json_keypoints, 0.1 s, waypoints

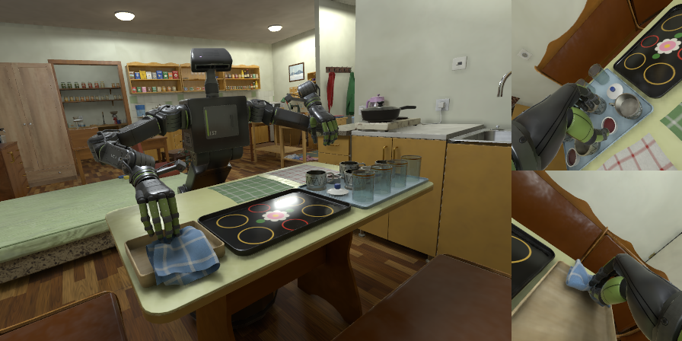R 674 -383 69, 44 3 -90, 90 7 44, 0, tips 14 39 124, 22 51 126, 4 52 126, -12 47 121, -28 49 109. L 471 249 177, -2 0 -100, -100 8 2, 52, tips 15 -14 124, 21 -81 125, 4 -81 125, -13 -81 122, -28 -83 109. Base. Camera 1253 -479 328, -85 47 -23, 50 86 -7
{"right": {"points": [621.9, -386.4, 177.0, 665.2, -383.9, 64.7, 683.1, -382.4, 73.4], "thumb": [13.8, 38.7, 124.2], "index": [21.8, 50.8, 125.6], "middle": [4.3, 51.7, 125.7], "ring": [-12.1, 47.3, 121.2], "little": [-28.0, 49.4, 109.3]}, "left": {"points": [473.2, 248.7, 296.9, 435.6, 251.6, 177.4, 507.1, 245.8, 176.3], "thumb": [15.0, -13.8, 124.5], "index": [20.9, -80.5, 125.3], "middle": [4.2, -80.6, 125.4], "ring": [-12.5, -80.8, 121.7], "little": [-27.5, -82.6, 109.1]}, "base": [0.0, 0.0, 0.000]}

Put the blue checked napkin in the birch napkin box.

{"right": {"points": [610.5, -388.1, 170.0, 650.2, -385.1, 56.3, 668.4, -383.6, 64.5], "thumb": [16.5, 56.3, 117.2], "index": [20.2, 40.9, 121.6], "middle": [4.7, 45.9, 122.9], "ring": [-12.1, 48.1, 121.1], "little": [-27.9, 49.4, 109.3]}, "left": {"points": [473.4, 249.9, 296.5, 435.7, 252.7, 177.1, 507.4, 246.6, 176.0], "thumb": [15.1, -13.5, 124.5], "index": [20.7, -79.9, 125.3], "middle": [4.2, -81.4, 125.4], "ring": [-12.6, -81.5, 121.7], "little": [-27.5, -83.5, 108.8]}, "base": [-0.2, -0.1, 0.000]}
